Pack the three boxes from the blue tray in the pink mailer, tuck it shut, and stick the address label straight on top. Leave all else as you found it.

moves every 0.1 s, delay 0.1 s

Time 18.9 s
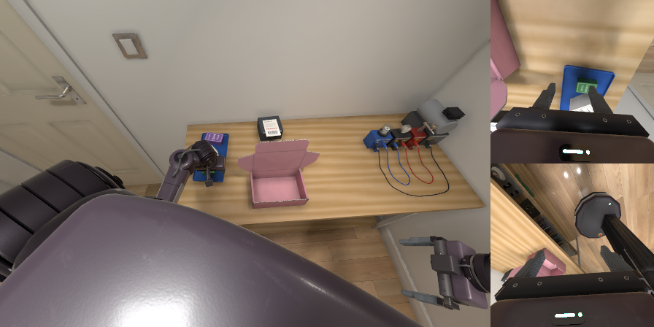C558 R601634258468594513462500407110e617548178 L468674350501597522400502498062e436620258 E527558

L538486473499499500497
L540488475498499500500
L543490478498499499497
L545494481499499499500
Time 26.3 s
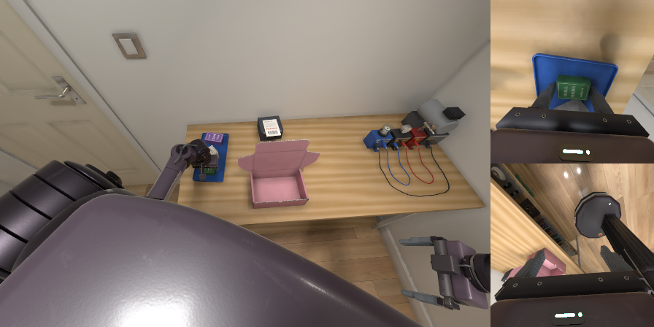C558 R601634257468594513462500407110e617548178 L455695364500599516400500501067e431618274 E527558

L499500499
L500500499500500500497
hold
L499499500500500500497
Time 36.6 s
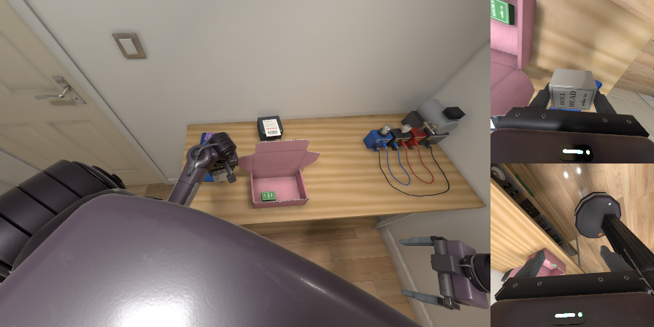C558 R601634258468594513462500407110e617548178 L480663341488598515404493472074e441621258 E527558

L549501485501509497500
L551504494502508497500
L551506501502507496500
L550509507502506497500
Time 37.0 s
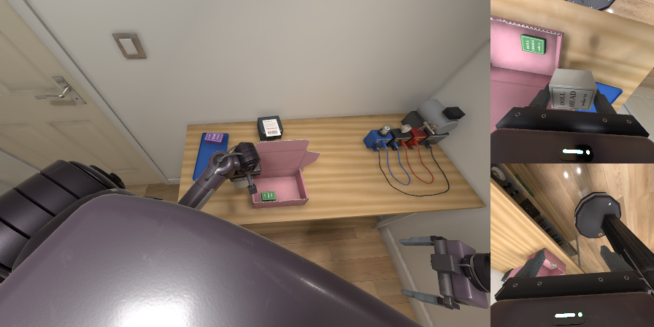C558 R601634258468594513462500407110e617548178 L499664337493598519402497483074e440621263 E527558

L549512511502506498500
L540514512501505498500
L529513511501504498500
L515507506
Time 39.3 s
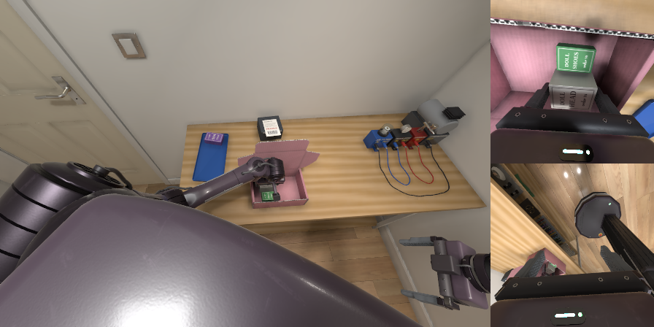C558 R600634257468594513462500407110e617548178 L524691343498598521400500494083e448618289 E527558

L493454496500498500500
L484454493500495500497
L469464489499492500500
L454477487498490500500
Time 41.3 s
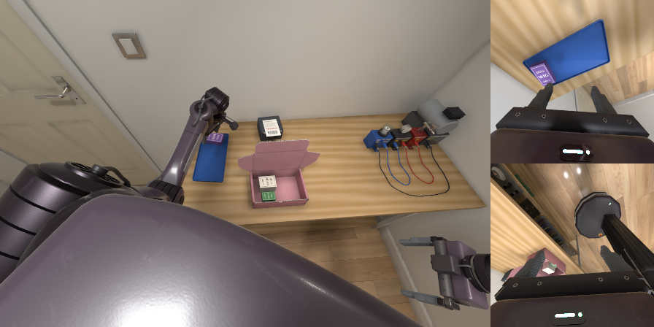C558 R601634257468594513462500407110e617548177 L460654389472596507451492413075e445610303 E527558

L497502551503484495500
L496506546503484494500
L496509532503486494500
L496510519503489495500
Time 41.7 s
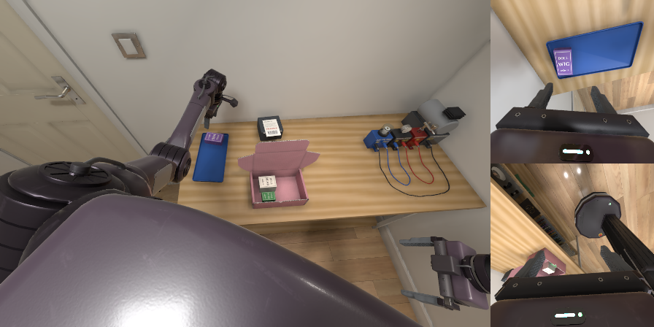C558 R600634257468594513462500407110e617547177 L458655410477597504473497404075e451596320 E527558

L497506508502494497500
L499501501501498499500
hold
hold
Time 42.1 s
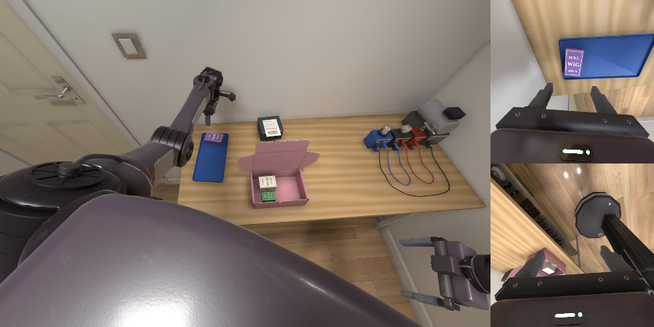C558 R600634257468594513462500407110e617547177 L458658413480598503482500402075e452593323 E527558

hold
hold
hold
L500499497
hold
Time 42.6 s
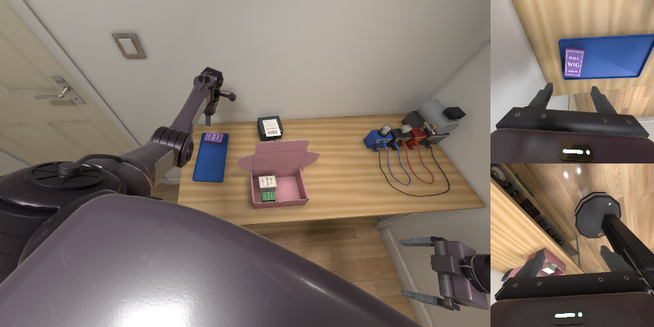C558 R600634257468594513462500407110e617547177 L458658413480598504481500402075e452593323 E527558

hold
hold
L499500499
R499504499e502504503 L499504499e501500503
R499511499e502512503 L499511499e501508503
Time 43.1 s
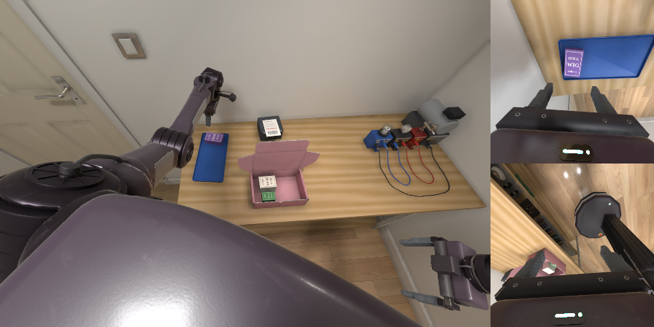C558 R600634257468594513462500407110e617547177 L458658413480598504481500402075e452594322 E527558

R499518499e502519503 L499518499e501516502
R499524500e502522504 L499523499e501518502
R499525500e502522504 L499524499e502517503
R500522499e502520503 L499522499e502517502
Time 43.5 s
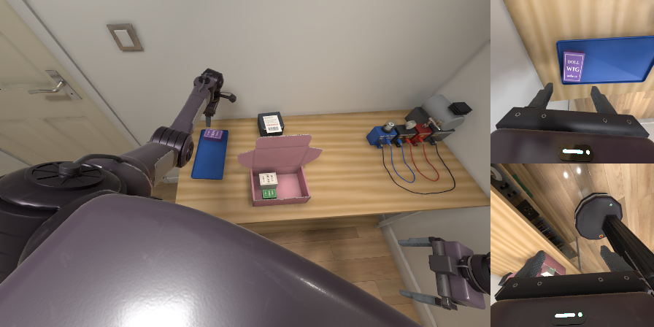C558 R600635257468594513462500407110e617546177 L458659413480598504481500402075e451592323 E527558

R499520498e501520502 L500520498e501517502
R499518499e501520502 L500518498e501517502
R499518500e501520503 L499518499e501517502
R499518499e501520502 L499517499e501518502
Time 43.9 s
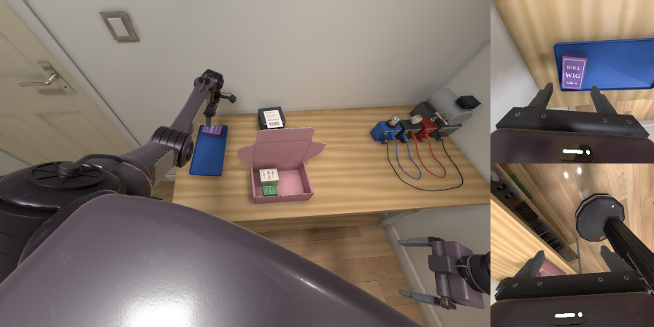C558 R600635257468594513462500407110e617547177 L458659413480598504481500402075e452592323 E527558

R499512499e501519501 L499512499e500518501
hold
R499500499
hold
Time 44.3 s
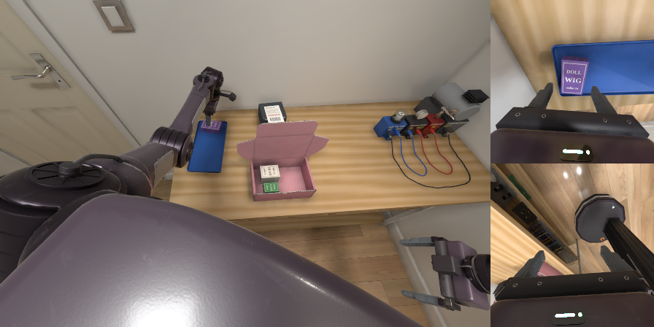C558 R600633257468594513462500407110e617547177 L458657413480598504481500402075e451594322 E527558

hold
hold
L499514498
L499527498500500499497
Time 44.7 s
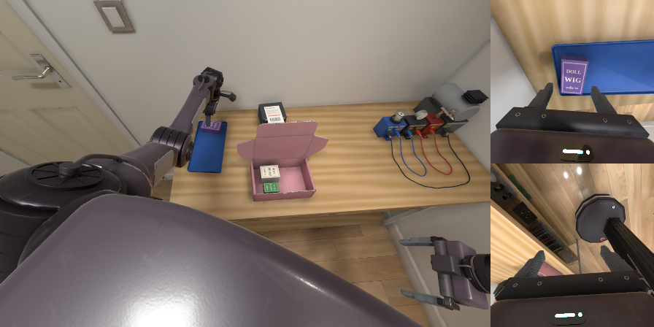C558 R600634257468594513462500407110e617547177 L458660413480598504481500402075e452593323 E527558

L499529498
L499524499
L499516498
L500506498501500500497
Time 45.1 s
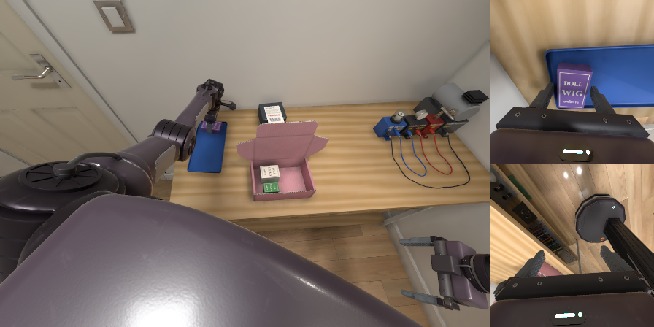C558 R600634257468594513462500407110e617547177 L457671413481598503481500402072e454590325 E527558

L500501498
L499500498500500500497
L499499498
L500498498500501500497
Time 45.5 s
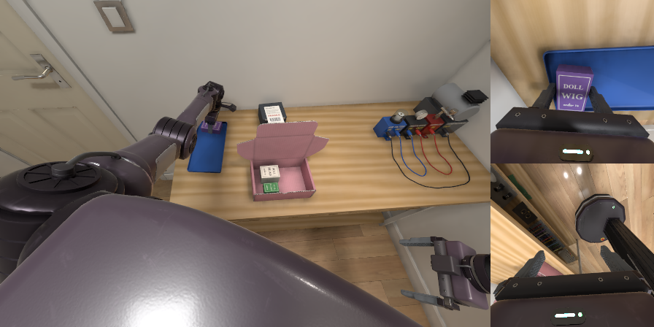C558 R600634257468594513462500407110e617547177 L458672413481598504482500402066e454589326 E527558

hold
L499499498500500500497
hold
L499498498500500500497
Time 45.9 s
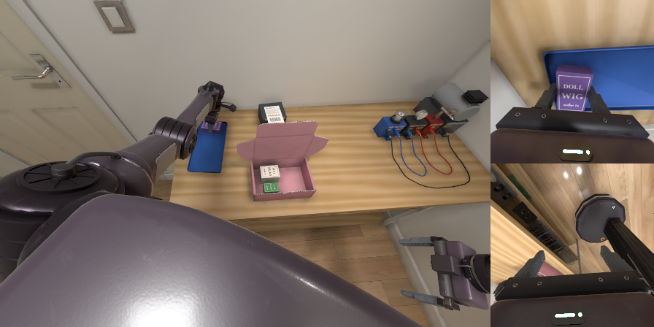C558 R600634257468594513462500407110e617547177 L458672413481598504481500402060e454589326 E527558

hold
L499499498500500500497
hold
L500496498
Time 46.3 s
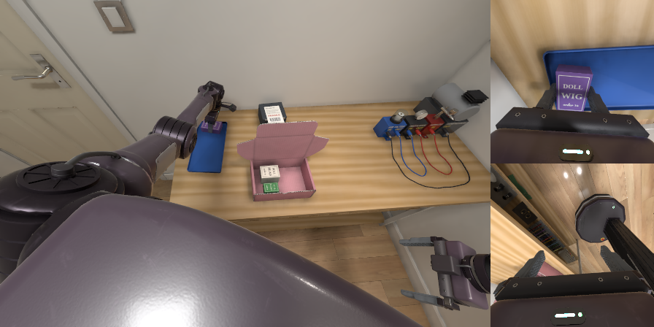C558 R600634257468594513462500407110e617547177 L458672413481598503481500402057e454588326 E527558

L500484497500501500500
L500472494500504501500
L500470484500509504500
L502474472499513506500
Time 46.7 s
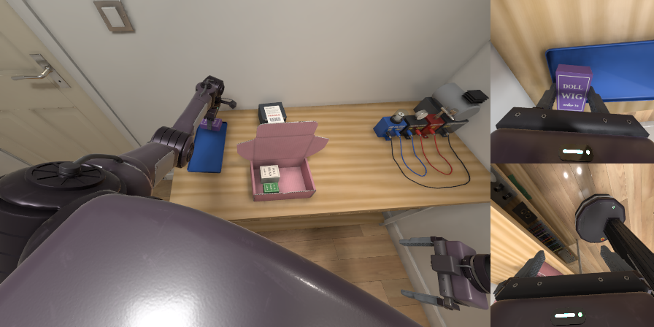C558 R600634257468594513462500407110e617547177 L458664412479598505476500403057e452593322 E527558

L503479461499515505500
L503482454499515503500
L503486449499514501500
L504488448500514500500e498525454
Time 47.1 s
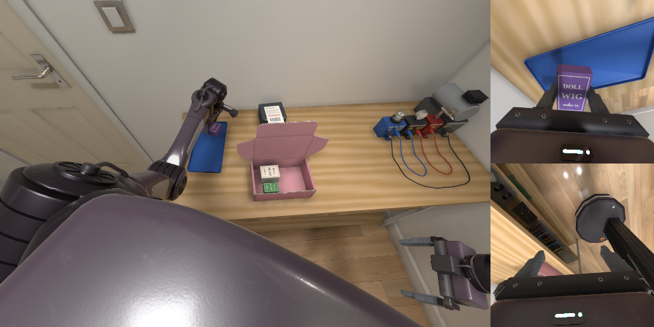C558 R600634257468594513462500407110e617547177 L459654394475596510456497410057e446608306 E527558

L505491447500514498500
L506493447500513497500
L509494447500513496500
L513494447500514496500
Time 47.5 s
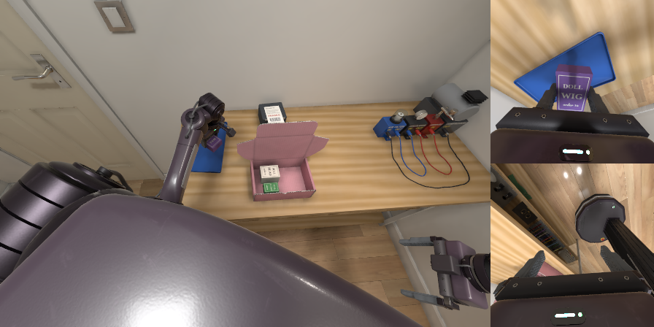C558 R600634257468594513462500407110e617547178 L462651372481597516438500422057e446619284 E527558

L517495448501514496500
L521496450501514495500
L527497453501515494500
L533497457501515495500e506495460
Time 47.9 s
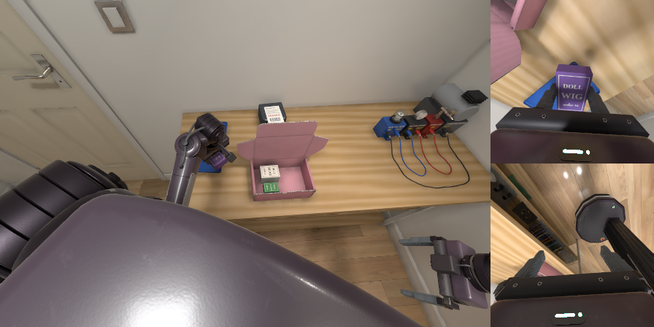C558 R600634258468594513462500407110e617547178 L471648350491597521423507437057e449622261 E527558

L538496462501515496500e500495472
L543496468501515496500e495497484
L548497475501514497500e494500499
L552498482501513498500e498503514
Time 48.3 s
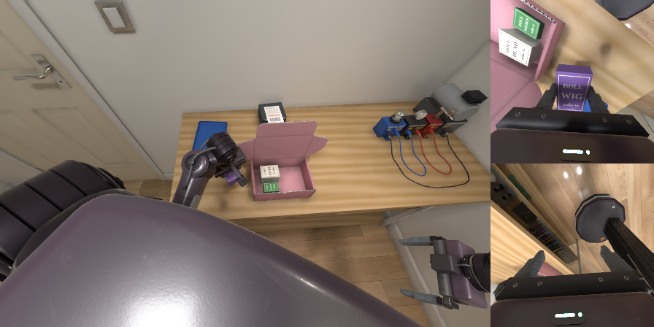C558 R600634258468594513462500407110e618547179 L491646333503597524410513458057e447620248 E527558

L554498490500512500500e507505526
L555499496500511501500e517505532
L555500502500510501500e524503536
L553501507499510502500e529500537
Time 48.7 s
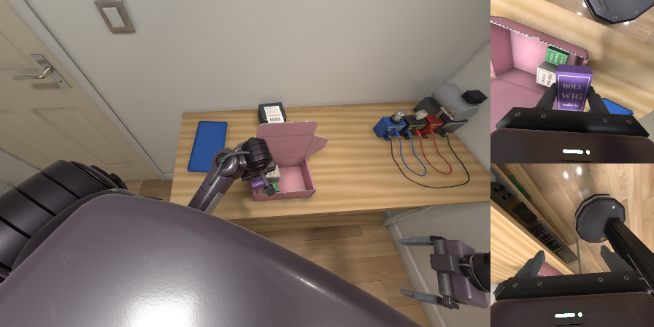C558 R600634258468594513462500407110e617547178 L515646330505597524404512474057e452622261 E527558

L552502510498509503500
L551504513498509504500
L544506514499508504500
L535508513499506503500
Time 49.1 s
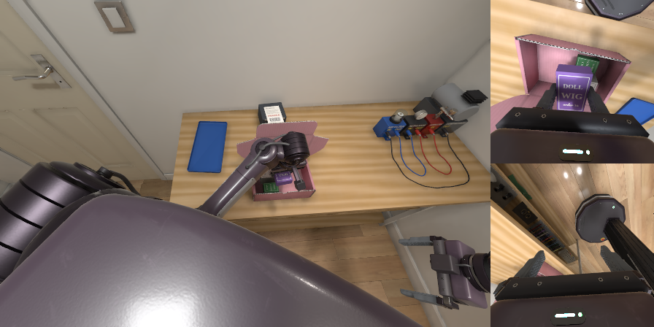C558 R600634258468594513462500407110e617547178 L537648336501598521401504486057e466619278 E527558

L521506509
L507502503500501500500
hold
hold
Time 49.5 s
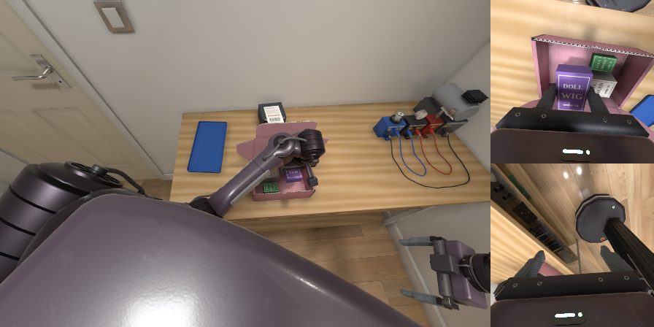C558 R600634257468594513462500407110e617547178 L543650338500598520401502489057e470617282 E527558

hold
hold
hold
L498499501
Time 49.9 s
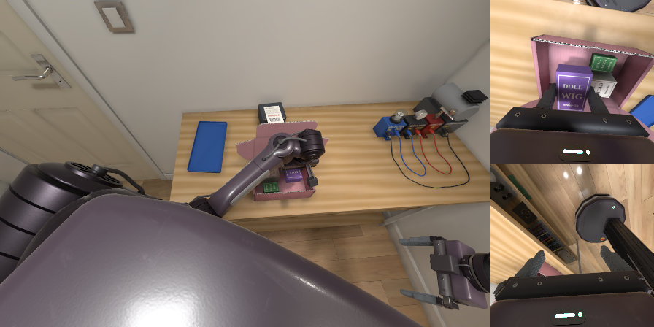C558 R600634257468594513462500407110e617547178 L543650338501598520401503489057e470617282 E527558

L498499501
hold
hold
L508506502499503501500
L516515505499505502500
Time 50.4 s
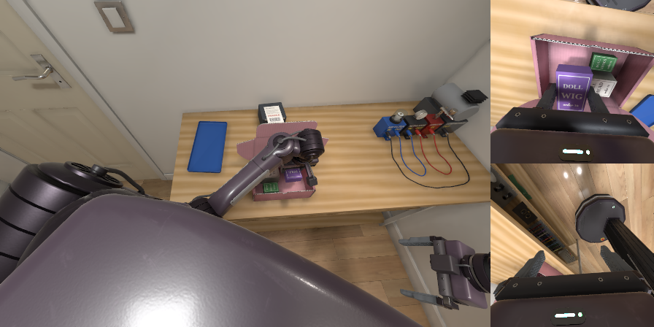C558 R600634257468594513462500407110e617547178 L543650338501598520401503489057e470617283 E527558

L512526504500503502500
L503534501
L498533499
L498526499
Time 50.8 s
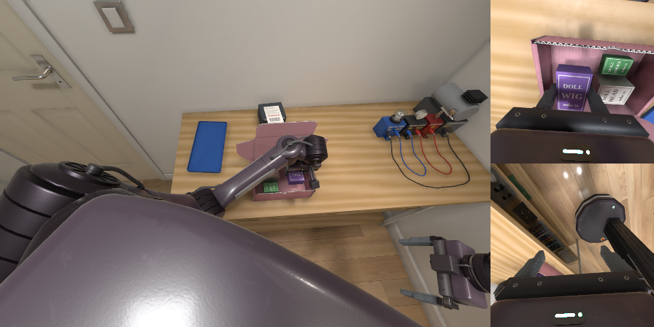C558 R600634257468594513462500407110e617547178 L547663340498598520400500494057e469615290 E527558

L498520499
L499514499500500499509
L499508500
hold
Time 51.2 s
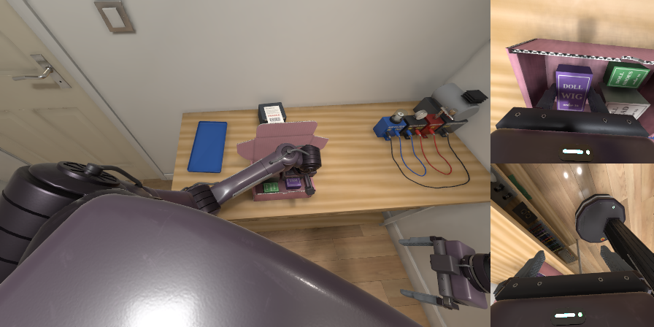C558 R600634257468594513462500407110e617547178 L548671340499598520400500493057e468615291 E527558

L499500499500500500500
hold
hold
hold
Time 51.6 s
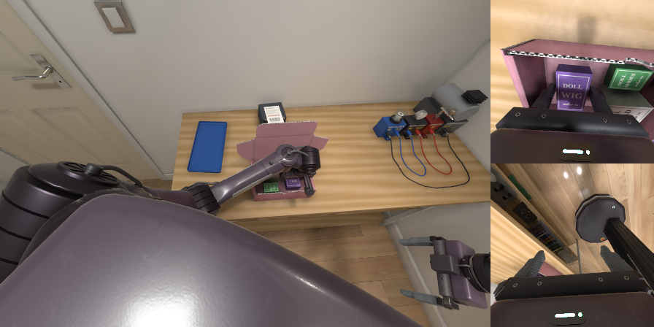C558 R600634257468594513462500407110e617547178 L548672340499598520400500493066e468614292 E527558

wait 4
L498498499
hold
hold
hold
L499486500
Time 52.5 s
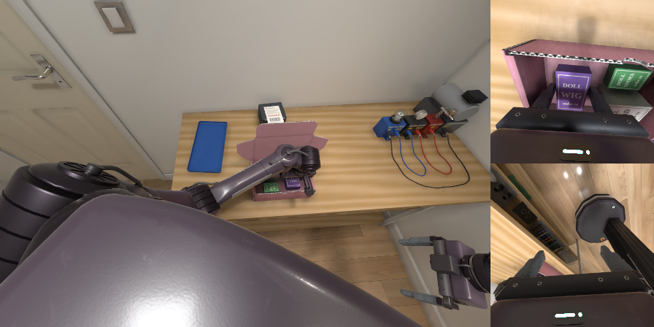C558 R600634257468594513462500407110e617547178 L547671340499598520400500493066e468615291 E527558

L499471499500501500500
L498462498501503500500
L496459495503506500500
L494460488504509499500
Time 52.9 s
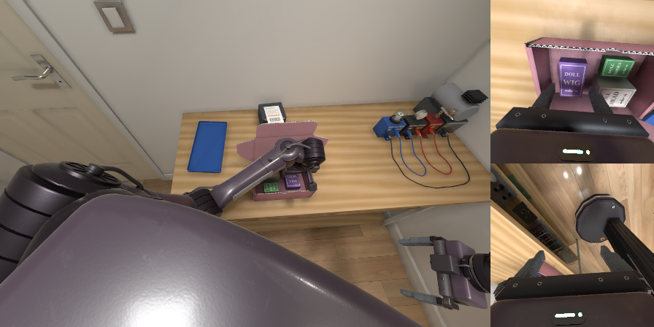C558 R600634257468594513462500407110e617547178 L547656339500598522400501499066e469616287 E527558

L491464481505511499500e500506481
L494472479505511500500
L498481482504508500500
L500491489502504500500
